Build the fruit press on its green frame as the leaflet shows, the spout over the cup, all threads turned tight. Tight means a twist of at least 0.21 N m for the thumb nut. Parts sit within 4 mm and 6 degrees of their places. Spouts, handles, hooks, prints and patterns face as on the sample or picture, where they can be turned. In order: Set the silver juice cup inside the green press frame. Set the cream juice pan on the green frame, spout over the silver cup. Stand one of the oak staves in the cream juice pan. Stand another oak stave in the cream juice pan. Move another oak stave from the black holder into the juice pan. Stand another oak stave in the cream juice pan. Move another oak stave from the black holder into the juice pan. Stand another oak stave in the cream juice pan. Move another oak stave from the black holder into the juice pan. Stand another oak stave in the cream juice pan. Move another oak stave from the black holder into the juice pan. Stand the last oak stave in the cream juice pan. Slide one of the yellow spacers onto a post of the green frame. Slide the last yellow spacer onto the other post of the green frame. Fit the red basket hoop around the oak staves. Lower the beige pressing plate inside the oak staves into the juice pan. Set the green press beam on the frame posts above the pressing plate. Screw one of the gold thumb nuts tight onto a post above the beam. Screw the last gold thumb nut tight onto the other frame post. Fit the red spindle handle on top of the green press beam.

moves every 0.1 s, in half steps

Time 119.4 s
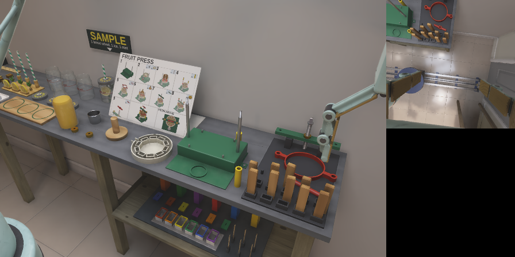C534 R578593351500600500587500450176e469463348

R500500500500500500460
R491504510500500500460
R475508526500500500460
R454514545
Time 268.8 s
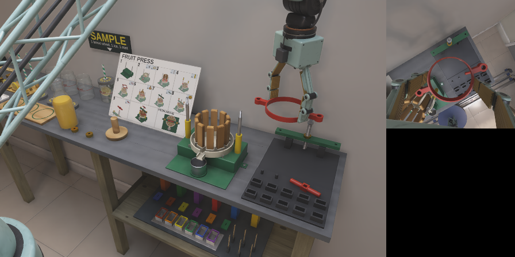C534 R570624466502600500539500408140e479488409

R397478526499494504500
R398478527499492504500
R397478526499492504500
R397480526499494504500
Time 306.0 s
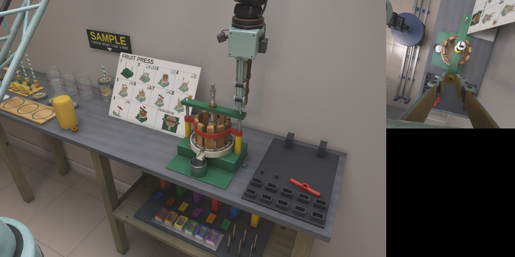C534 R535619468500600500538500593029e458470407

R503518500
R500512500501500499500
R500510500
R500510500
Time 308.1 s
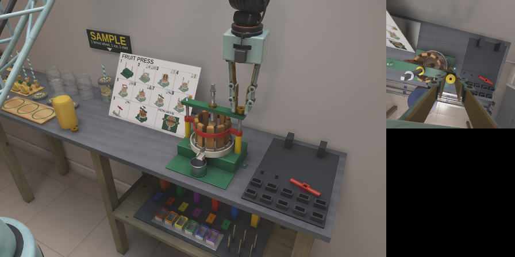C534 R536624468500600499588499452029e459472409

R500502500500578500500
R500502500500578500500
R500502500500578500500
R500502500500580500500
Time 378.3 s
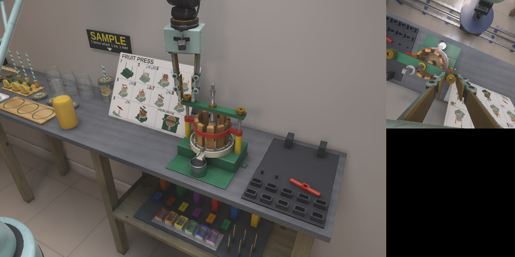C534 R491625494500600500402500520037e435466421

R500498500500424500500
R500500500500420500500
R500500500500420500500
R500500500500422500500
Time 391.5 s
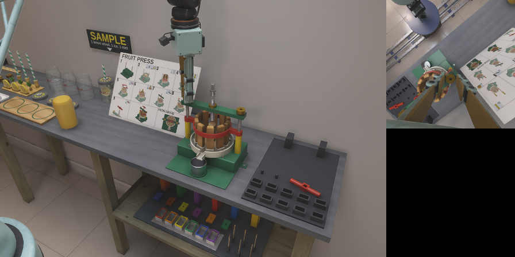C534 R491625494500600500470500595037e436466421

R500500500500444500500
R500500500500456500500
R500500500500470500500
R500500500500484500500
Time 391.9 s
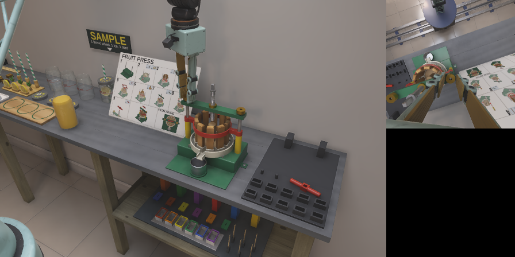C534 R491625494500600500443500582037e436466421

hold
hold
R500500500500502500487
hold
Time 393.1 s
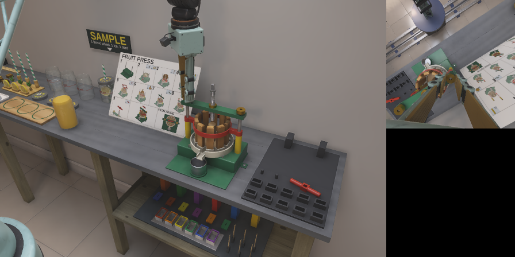C534 R491625494500600500473500596029e436466421

R500500500500580500500
R500500500500580500500
R499500501500580500500
R499500501500580500500
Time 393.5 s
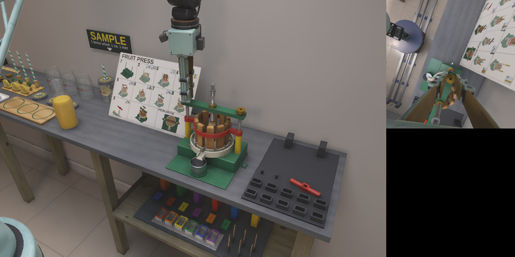C534 R491625494500600500533500594029e436466421

R499500501500580500500
R500500503500582500500
R500500503500580500500
R500500503500580500500
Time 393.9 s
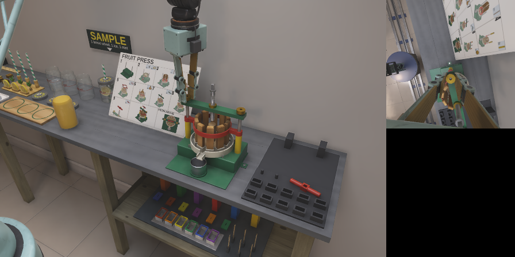C534 R491625494500600500581500558029e436466421

R500500503500580500500
R500500503500580500500
R500500503500580500500
R502500504500580500500
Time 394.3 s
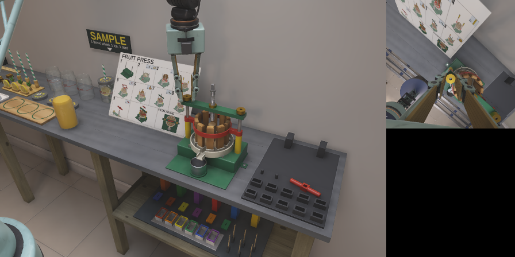C534 R490625493500600500600500500029e436466421

R502500504500580500500
R502500504500580500500
R502500504500580500500
R502500504501580499500
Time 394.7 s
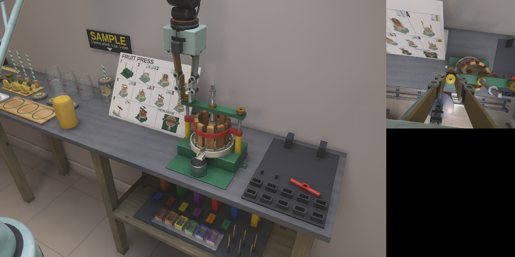C534 R490625494499600500582500443029e436466421

R503500503501582499500
R503500503501580499500
R503498503500580500500
R503498503500580500500
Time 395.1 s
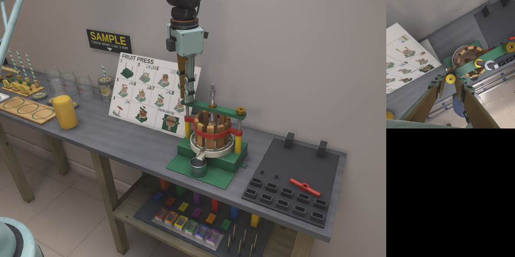C534 R490625494499600500534500406029e436466421

R503498503501582499500
R503498503501580499500
R503498503500580500500
R504498501500580500500
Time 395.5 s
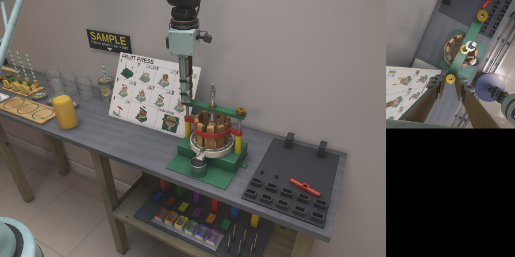C534 R490625494499600500473500404029e436466421

R504498501500580500500
R503498500499580499500
R503498500499580499500
R503498500499580499500
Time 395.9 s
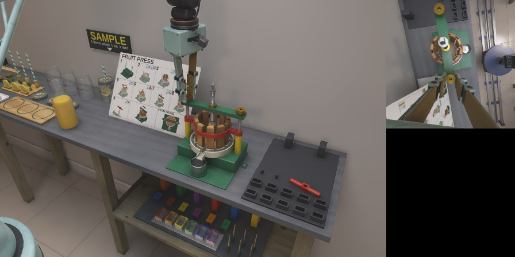C534 R490625494500600500422500437029e436466421

R503498500500580500500
R503498500500580500500
R503498500500582500500
R503498500500580500500
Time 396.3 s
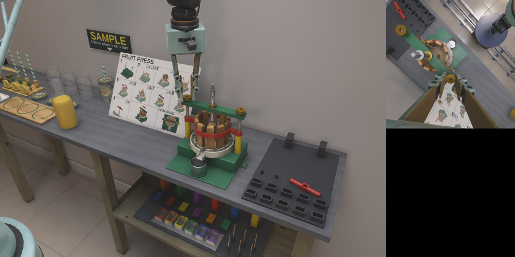C534 R490625494499600500400500494029e436466421

R501498499500570500500
R501498499499558499500
R501498499499544499500
R501498499500532500500
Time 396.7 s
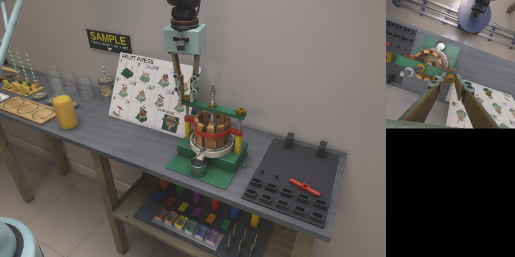C534 R491625494500600500406500534029e436466421

R501498499500518500500
hold
hold
R500498500500498500510
R500498500500498500508
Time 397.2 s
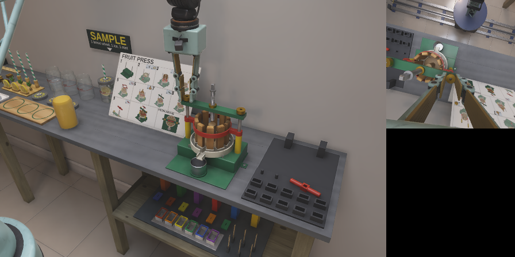C534 R491625494500600500408500539029e436466421

hold
R501498499500500500500
hold
R500500500500490500500
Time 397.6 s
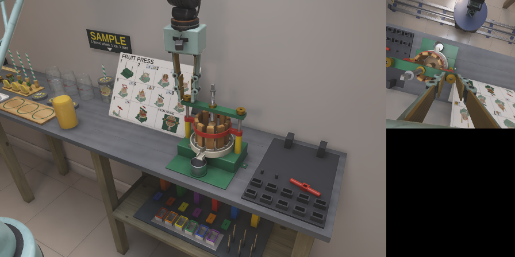C534 R491625494500600500408500538037e436466421

R499500501500476500500
R499502501500452500500
R500502500500430500500
R500500500500420500500
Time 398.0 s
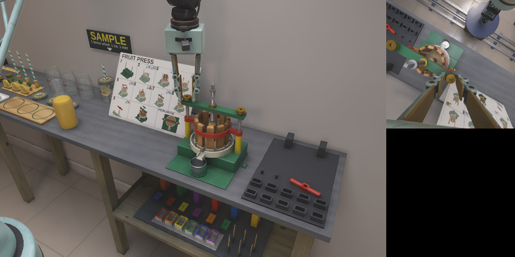C534 R491625494500600500400500505037e436466421

R500498500500418500500
R500500500500428500500
R500500500500440500500
R500500500500456500500
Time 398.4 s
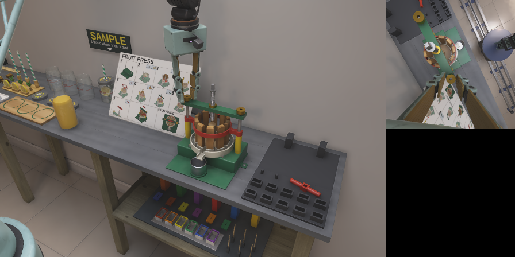C534 R491625494500600500412500452037e436466421

R500500500500468500500
R500500500500482500500
hold
hold
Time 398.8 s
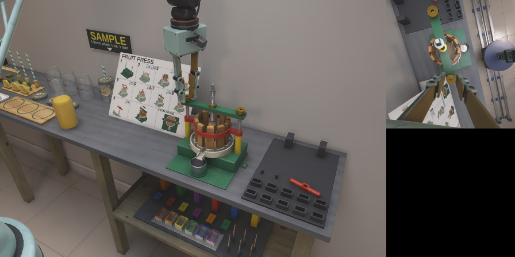C534 R491625494500600500421500439037e436466421

R500500500500502500486
hold
hold
hold
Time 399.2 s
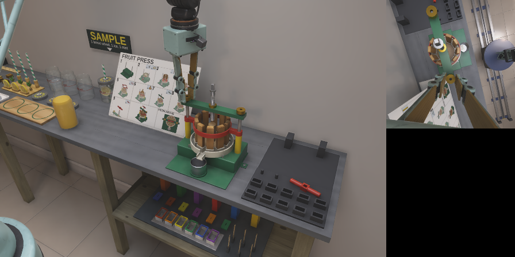C534 R490625494500600500420500439030e436466421

hold
hold
R501500501500502500492
R501500501500516500500
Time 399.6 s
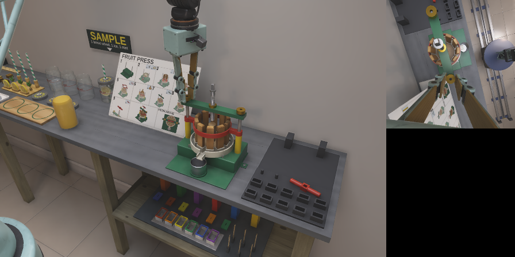C534 R490625494500600500419500441029e436466421

R501500501500532500500
R501500501500534500500
R501500501500530500500
R501500501500520500500
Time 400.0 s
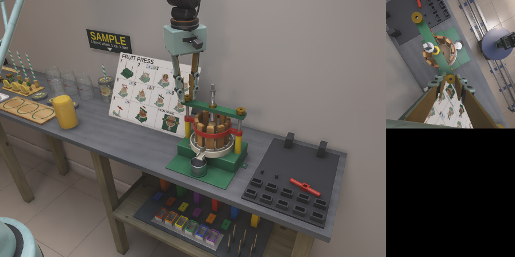C534 R490625494500600500408500460029e436466421

hold
hold
R501500501500502500510
hold
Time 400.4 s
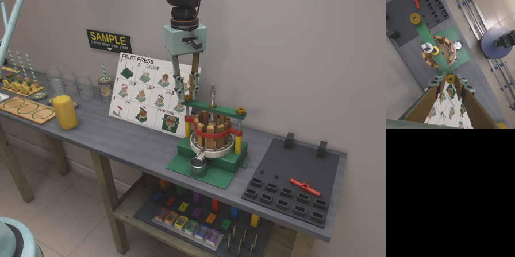C534 R490625494500600500408500461032e436466421

hold
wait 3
R500500500500500500484
hold
hold
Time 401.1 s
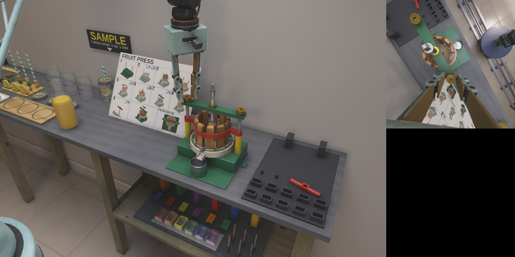C534 R491625494500600500408499462039e436466421

hold
hold
hold
R503500500501500499492
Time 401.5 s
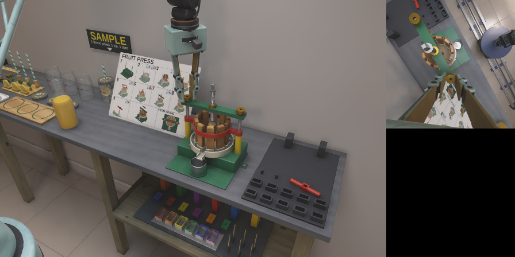C534 R490625494499600500408499462029e436466421

hold
hold
hold
R501500501500506500500
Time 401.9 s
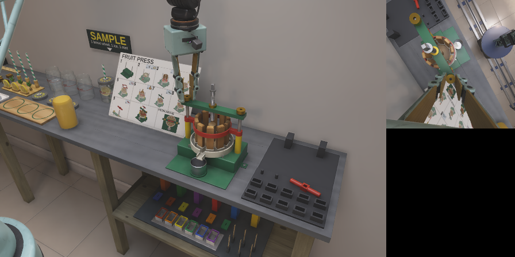C534 R490625494500600500408500462029e436466421

R501500501500516500500
R503500500500522500500
R503500500500522500500
R503500500500518500500
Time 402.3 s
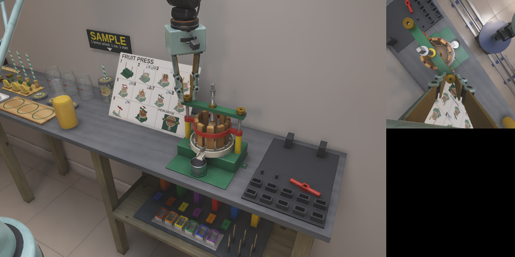C534 R490625494500600500404500473029e436466421

hold
hold
R501500501500504500510
hold
